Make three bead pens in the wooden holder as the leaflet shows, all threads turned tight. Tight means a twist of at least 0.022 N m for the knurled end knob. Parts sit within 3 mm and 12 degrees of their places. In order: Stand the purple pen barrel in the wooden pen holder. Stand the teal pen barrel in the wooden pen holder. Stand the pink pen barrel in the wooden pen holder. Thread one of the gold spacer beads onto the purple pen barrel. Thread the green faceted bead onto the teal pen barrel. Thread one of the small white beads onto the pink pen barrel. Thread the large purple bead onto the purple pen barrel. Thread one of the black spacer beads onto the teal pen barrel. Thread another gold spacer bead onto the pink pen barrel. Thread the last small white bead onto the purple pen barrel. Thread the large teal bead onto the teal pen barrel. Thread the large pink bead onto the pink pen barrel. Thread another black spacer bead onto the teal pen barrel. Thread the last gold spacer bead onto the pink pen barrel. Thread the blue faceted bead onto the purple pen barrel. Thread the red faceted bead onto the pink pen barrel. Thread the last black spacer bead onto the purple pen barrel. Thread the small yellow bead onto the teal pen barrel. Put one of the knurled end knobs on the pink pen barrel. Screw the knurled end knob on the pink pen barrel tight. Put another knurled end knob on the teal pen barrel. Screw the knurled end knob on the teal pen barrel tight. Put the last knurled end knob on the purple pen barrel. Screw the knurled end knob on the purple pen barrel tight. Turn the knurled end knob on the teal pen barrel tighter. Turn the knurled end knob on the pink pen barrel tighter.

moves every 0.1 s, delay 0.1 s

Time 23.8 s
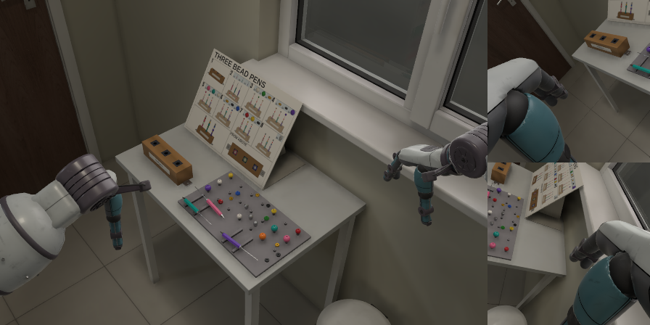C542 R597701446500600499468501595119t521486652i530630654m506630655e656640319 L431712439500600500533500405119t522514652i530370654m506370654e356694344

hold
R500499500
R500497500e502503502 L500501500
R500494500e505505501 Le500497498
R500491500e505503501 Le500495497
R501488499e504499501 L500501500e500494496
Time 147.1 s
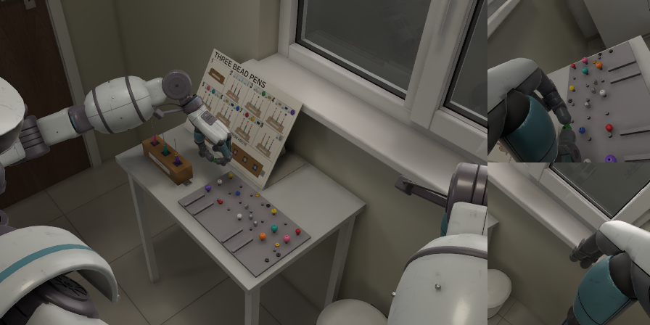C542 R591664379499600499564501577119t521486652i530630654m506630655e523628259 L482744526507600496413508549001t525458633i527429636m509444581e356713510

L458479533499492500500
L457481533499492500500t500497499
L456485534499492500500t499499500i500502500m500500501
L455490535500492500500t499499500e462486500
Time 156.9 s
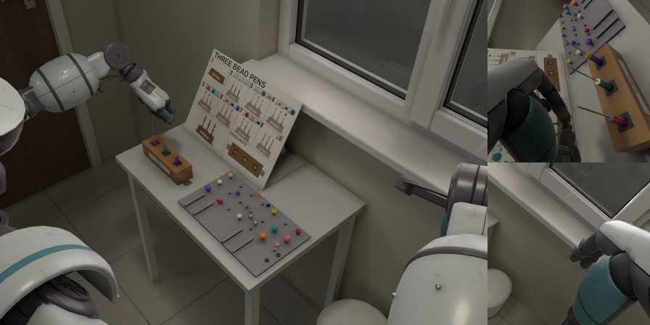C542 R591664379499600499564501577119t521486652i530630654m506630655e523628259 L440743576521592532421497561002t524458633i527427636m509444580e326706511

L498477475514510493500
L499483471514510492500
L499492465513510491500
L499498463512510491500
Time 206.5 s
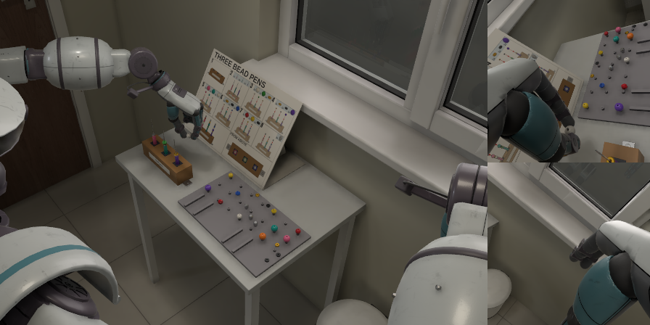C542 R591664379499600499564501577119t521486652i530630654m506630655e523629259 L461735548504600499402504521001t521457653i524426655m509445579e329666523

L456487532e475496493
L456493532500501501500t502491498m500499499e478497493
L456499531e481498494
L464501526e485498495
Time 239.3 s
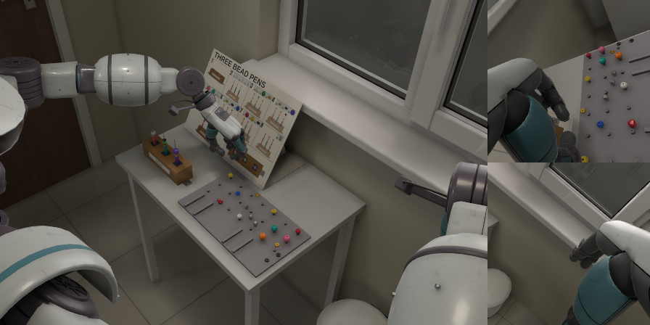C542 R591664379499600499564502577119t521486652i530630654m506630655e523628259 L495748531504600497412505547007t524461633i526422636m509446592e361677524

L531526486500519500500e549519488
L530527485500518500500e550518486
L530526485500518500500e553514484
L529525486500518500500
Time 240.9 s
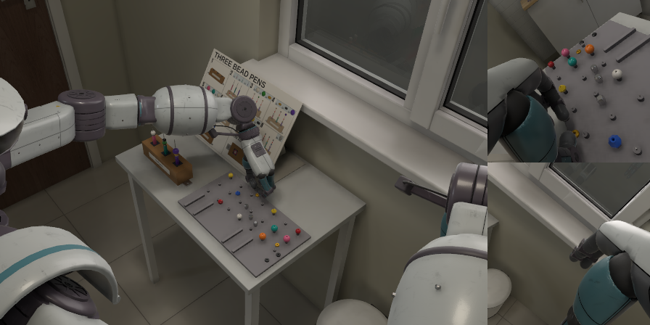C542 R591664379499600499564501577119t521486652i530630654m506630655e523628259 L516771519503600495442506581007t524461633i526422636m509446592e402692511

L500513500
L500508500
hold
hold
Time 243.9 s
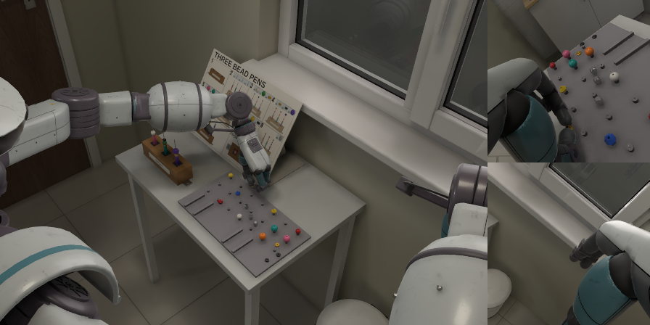C542 R591664379499600499564501577119t521486652i530630654m506630655e523628259 L512766522503600496440505580000t524457634i527431636m509445580e395691514

L454480527499489500500e444488517
L454481527499489500500e445490513
L455481527499489500500e447490510
L455481527499488500500e448488508
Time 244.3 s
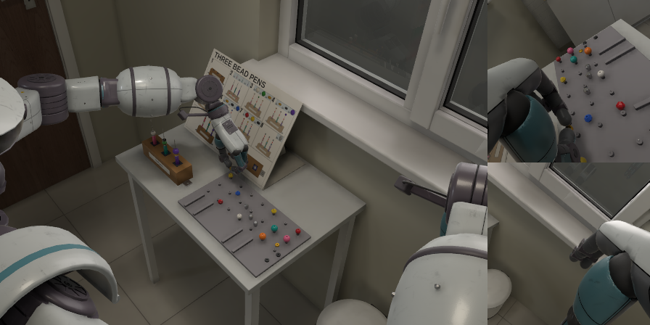C542 R591664379499600499564501577119t521486652i530630654m506630655e523628259 L494758532504600496428506569000t524457634i527431636m509445580e373686521

L455482526499489500500e449487505
L455481527500489500500e451486503
L455480527500489500500e453487501
L455480527499488500500e454487499
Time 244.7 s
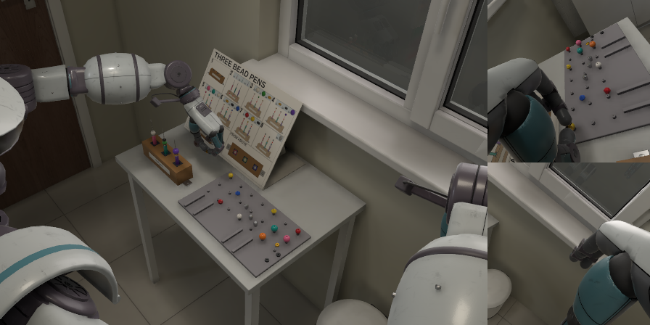C542 R591664379499600499564501577119t521486652i530630654m506630655e523628259 L478751542505600496419506558000t524457634i527431636m509445580e352681524

L455481527499488500500e456487497
L455482527500489500500e458487496
L454484528500489501500e460487494
L453485527500489501500e461488493
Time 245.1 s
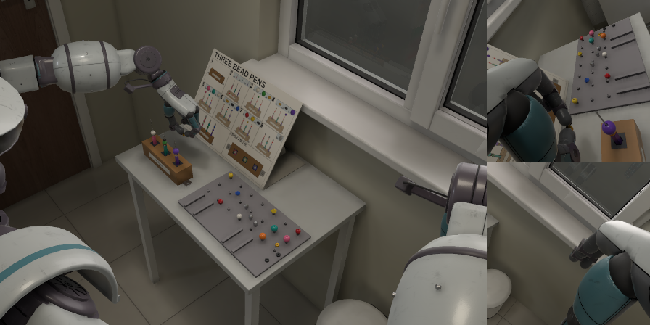C542 R591664379499600499564501577119t521486652i530630654m506630655e523628259 L458742554506600497410506542000t524457634i527431636m509445580e333675523

L454486528500489500500e462488491
L455489526500489500500
L463490522500491500500
L473493516500494501500
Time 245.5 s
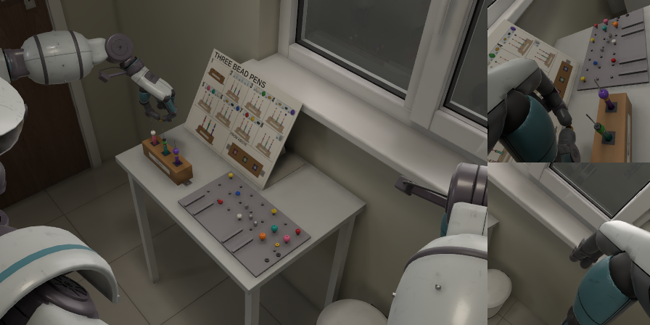C542 R591664379499600499564501577119t521486652i530630654m506630655e523628259 L439736566506600498404506528000t524457634i527431636m509445580e318671519

L487497508500497501500
L496499503
hold
hold
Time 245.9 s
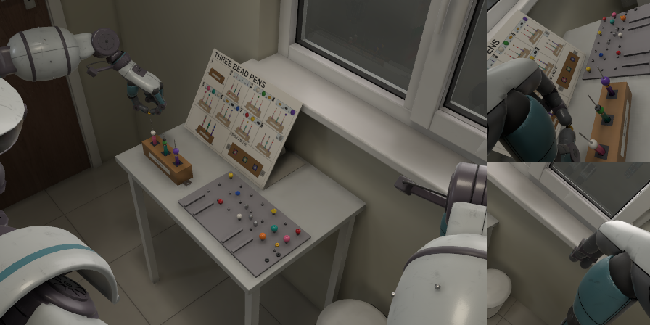C542 R591664379499600499564501577119t521486652i530630654m506630655e523628259 L432734570505600499403505522000t524457634i527431636m509445580e313670518

hold
L500502499
L500505498
L500506498500499499500
L500505498
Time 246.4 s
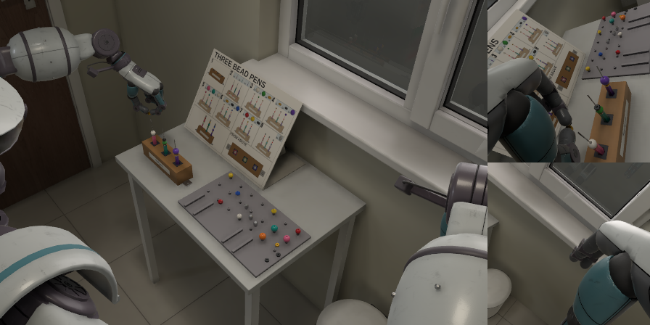C542 R591664379499600499564501577119t521486652i530630654m506630655e523628259 L432735569505600499403505522000t524457634i527431636m509445580e313670518

L500505498
L500506497
L500506498
L500504499
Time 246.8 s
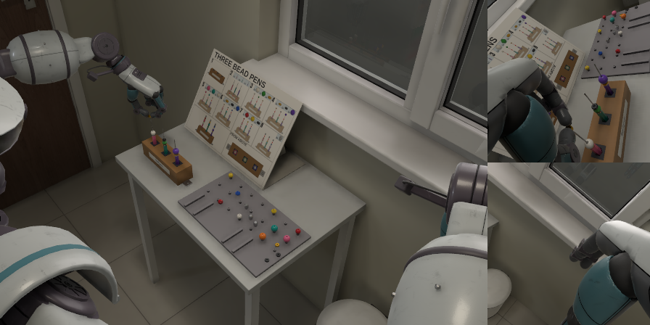C542 R591664379499600499564501577119t521486652i530630654m506630655e523628259 L432737569506600499402506521000t524457634i527431636m509445580e312671517

L501503500
L501503500
L500503500
L500502501
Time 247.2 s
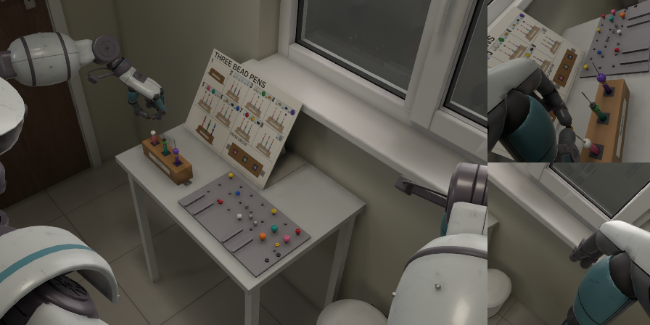C542 R591664379499600499564501577119t521486652i530630654m506630655e523628259 L432738568506600499402506521000t524457634i527431636m509445580e312671517

L500502501
L500503500
L500504500
L500504500
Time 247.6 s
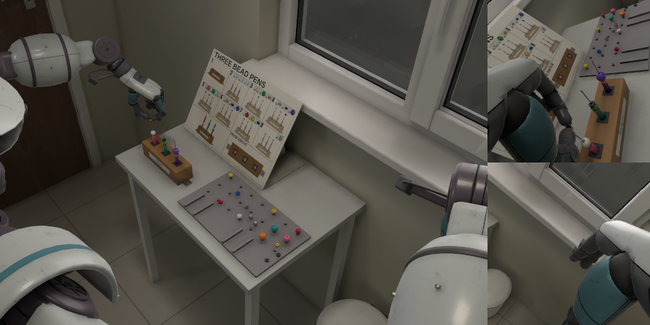C542 R591664379499600499564501577119t521486652i530630654m506630655e523628259 L432740568506600499402506521000t524457634i527431636m509445580e312672517

hold
hold
hold
L500506500e501498501
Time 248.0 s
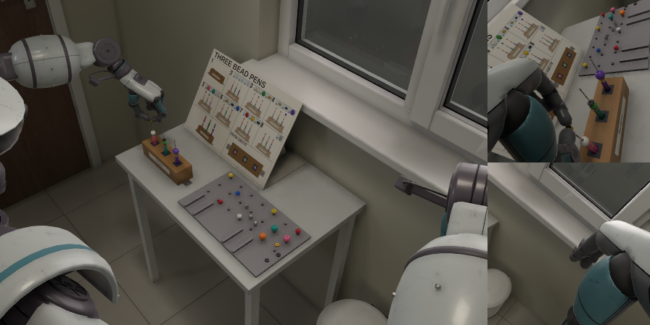C542 R591664379499600499564501577119t521486652i530630654m506630655e523628259 L432741568506600499402506521000t524457634i527431636m509445580e313672517

L500512500
L500517500
L501517500
L501517500
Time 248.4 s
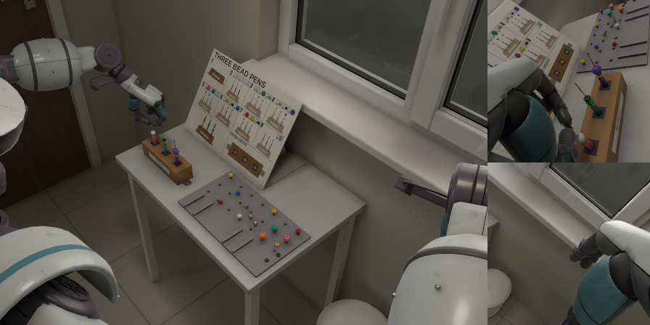C542 R591664379499600499564501577119t521486652i530630654m506630655e523628259 L432746568506600499402506521000t524457634i527431636m509445580e313673517

L501514500500500501500t500496499i500503498m500499499
L500509500t500499499i500501499m500499500
Lt500501500i500499500m500501500
L500500500m500501501
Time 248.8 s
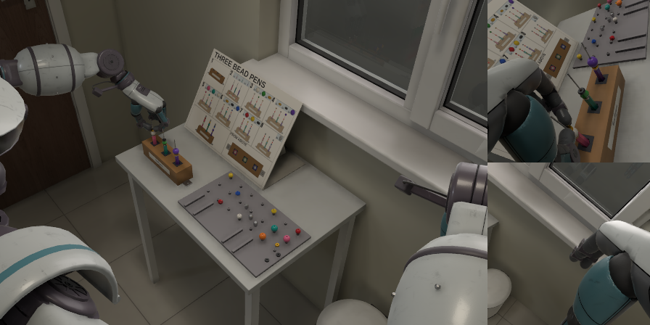C542 R591664379499600499564501577119t521486652i530630654m506630655e523628259 L432750568505600499402505521000t524457634i527431636m509445580e315675517

Lt500502500i500499500
Lt500503500i499494500m500500505
Lt500505499i499493499m500500507
Lt500503499m500500508
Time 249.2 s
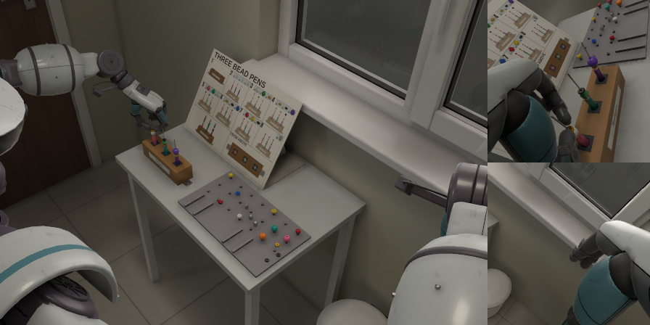C542 R591664379499600499564501577119t521486652i530630654m506630655e523628259 L432750568505600499402505521003t524459634i527427636m509446583e315675517

Lt500501500m500500507
Lt500499500m500500505
hold
Lm500500502
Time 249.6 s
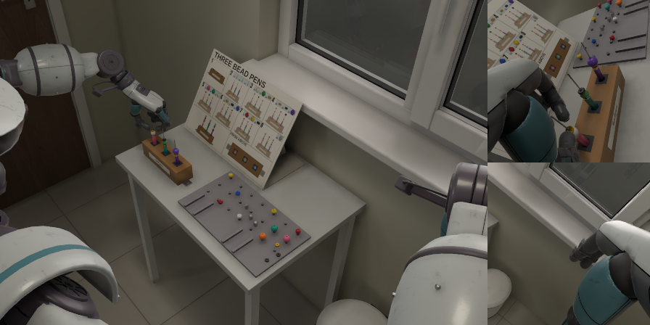C542 R591664379499600499564501577119t521486652i530630654m506630655e523628259 L432750568505600499402505521006t524461633i526423635m509446592e315675517

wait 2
L500489500
L501476499
L504465495
L509464489e497485501
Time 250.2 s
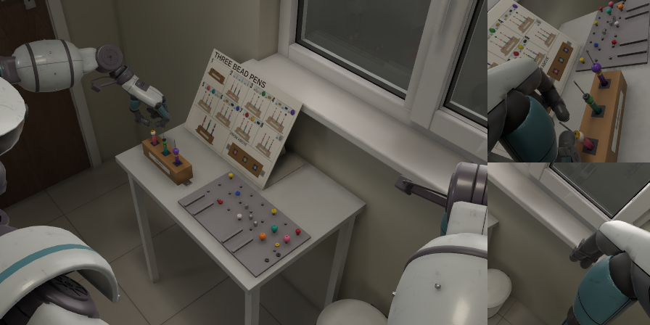C542 R591664379499600499564501577119t521486652i530630654m506630655e523628259 L432744568505600499402505521006t524461633i526423635m509446593e314674517

L513471486
L514480485
L509492490499500500500
hold
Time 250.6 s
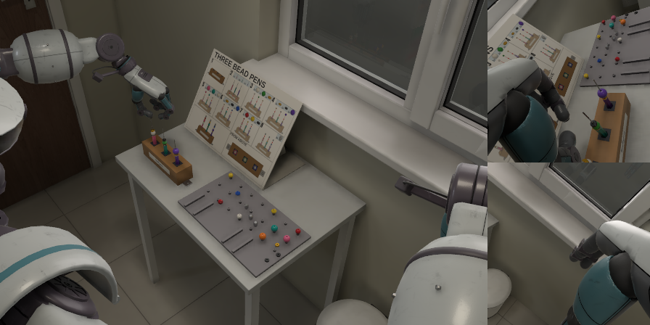C542 R591664379499600499564501577119t521486652i530630654m506630655e523628259 L437734563505600499402505521006t524461633i526423635m509446593e314669518

L500500500
hold
hold
Lt501504506i499495507
Lt500517516i496479517
